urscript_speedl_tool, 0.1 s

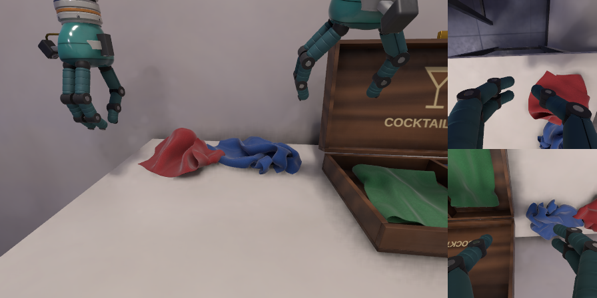R 176 35 342, 4 91 42, -99 0 10, 88, tips 0 -53 146, 12 52 147, -12 52 147. L -216 92 380, 4 100 -3, 20 2 98, 24, tips 0 22 145, 12 -19 146, -12 -20 146. Base. Head 6 22. Camera 215, 0 37 93, 100 0 0

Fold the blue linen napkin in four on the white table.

speedl(in_tool([0.000, 0.000, 0.000, 0.00, 0.00, 0.00]), a=5) # right
rq_move(76) # right
set_thumb([0.000, 0.000, 0.000]) # right
set_index([0.000, 0.000, 0.000]) # right
set_middle([0.000, 0.000, 0.000]) # right
speedl(in_tool([-0.009, 0.047, 0.042, 0.07, 0.01, -0.45]), a=5) # left
rq_move(202) # left
set_thumb([0.000, 0.000, 0.000]) # left
set_index([0.000, 0.000, 0.000]) # left
set_middle([0.000, 0.000, 0.000]) # left
set_base([0.000, 0.000, 0.00])
set_head([0.00, 0.00])
